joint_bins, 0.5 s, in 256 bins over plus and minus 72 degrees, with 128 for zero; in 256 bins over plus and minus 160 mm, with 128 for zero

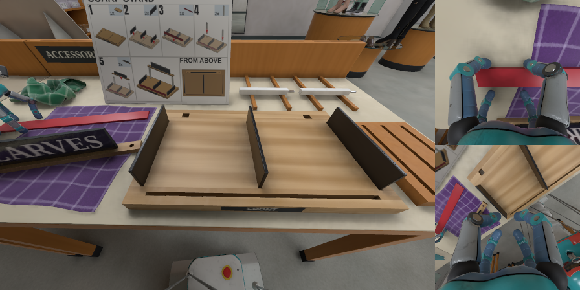R joints 102 22 -71 93 -78 92 93, 365 37 284, 1 -1 -100, -100 1 -1, 34, tips 0 -24 123, 24 0 123, 0 24 123, -24 0 124. L joints 58 60 -74 53 -86 69 -38, 521 516 15, -1 -1 -100, 76 -65 0, 73, tips 0 43 123, 43 0 123, 0 -43 123, -43 0 123. Torso joints 476. Base. Head -5 47. Camera 156 -7 268, 68 -6 -73, -9 -100 0

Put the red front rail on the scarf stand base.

128 128 128 128 128 128 128 69 128 128 128 128 128 128 128 128 128 128 128 128 128 127 128 127 128 128 127 146 128 128 128 128 128 128 128 128 128 128 128 128 128 128 128 128 128 128
